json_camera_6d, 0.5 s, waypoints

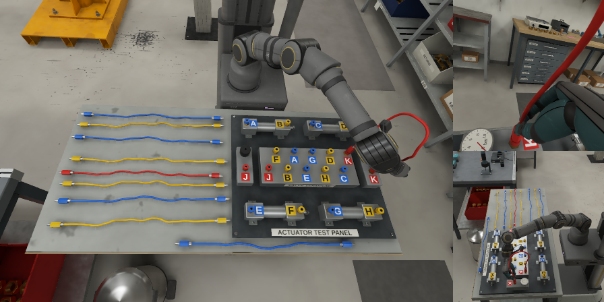R 470 43 628, 23 2 97, 83 52 -21, 0, tips 12 32 105, 13 47 106, 6 38 54. Base. Camera 1482, 5 -44 -89
{"arm": {"position": [0.470, 0.043, 0.628], "rotation": [0.509, -0.854, -0.104, 0.829, 0.519, -0.207], "gripper": 0.000, "thumb": [0.012, 0.032, 0.105], "index": [0.013, 0.047, 0.106], "middle": [0.006, 0.038, 0.054]}, "base": [0.000, 0.000, 0.000]}

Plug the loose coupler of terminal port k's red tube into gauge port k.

{"arm": {"position": [0.470, 0.042, 0.626], "rotation": [0.509, -0.854, -0.105, 0.829, 0.519, -0.208], "gripper": 0.012, "thumb": [0.013, 0.022, 0.104], "index": [0.013, 0.056, 0.105], "middle": [0.006, 0.037, 0.062]}, "base": [0.000, 0.000, 0.000]}
